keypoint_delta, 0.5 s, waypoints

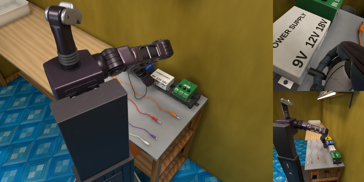R 91 1081 1075, 8 88 46, 75 25 -61, 0, tips 13 30 90, 15 49 92, 6 38 53, -8 36 47, -19 35 43. Base. Camera 1136, 0 73 68, 100 0 0

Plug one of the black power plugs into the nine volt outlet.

R502505508506501497499499502t505521486i506478482m500500501r499500500l500500500 B500500500
